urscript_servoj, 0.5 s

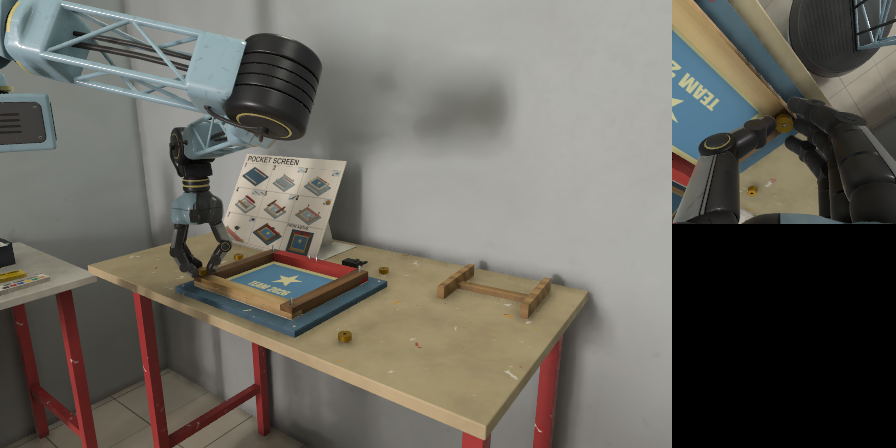R joints 43 100 64 134 66 -79 118, 431 149 67, -3 1 -100, -93 38 3, 22, tips 0 -23 176, 30 12 177, 0 23 179, -30 13 176. Torso joints 777. Camera 169 -948 433, 48 84 -25, 86 -50 -2
servoj([0.7456, 1.7512, 1.1174, 2.3314, 1.1477, -1.3737, 2.0531])
rq_move(218)
set_thumb([0.000, -0.023, 0.176])
set_index([0.030, 0.012, 0.177])
set_middle([0.000, 0.023, 0.179])
set_ring([-0.030, 0.013, 0.176])
set_torso([0.777])

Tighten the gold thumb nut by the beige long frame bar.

servoj([0.6447, 1.6044, 1.0405, 2.3253, 1.1952, -1.2307, 1.2189])
rq_move(196)
set_thumb([0.000, -0.031, 0.176])
set_index([0.030, 0.024, 0.178])
set_middle([0.000, 0.027, 0.178])
set_ring([-0.030, 0.024, 0.177])
